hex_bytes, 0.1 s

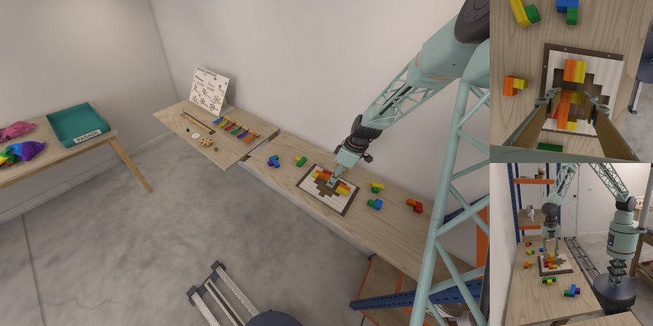R 475 731 550, 0 100 0, -67 0 -74, 53. Base. Camera 790, 0 74 68, 100 0 0

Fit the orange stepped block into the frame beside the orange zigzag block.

7FC7FC81C7FF80180EC44800800800
